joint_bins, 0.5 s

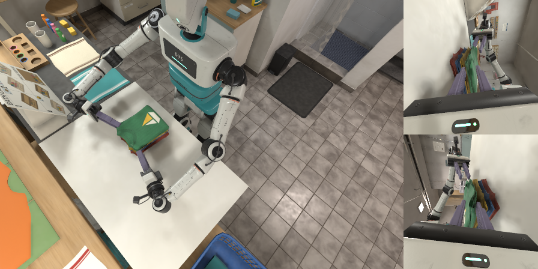R joints 55 26 -52 46 -49 95 -5, 501 -73 86, -33 92 -20, 1 -21 -98, 32. L joints 58 26 -50 36 -50 102 -9, 518 127 88, -29 -94 -20, 0 -21 98, 32. Torso joints 396. Base. Camera 590 511 980, -35 -26 -90, -70 71 7

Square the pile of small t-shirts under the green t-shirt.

130 129 128 128 129 129 130 64 128 128 128 128 128 128 128 63 128 128 128 128
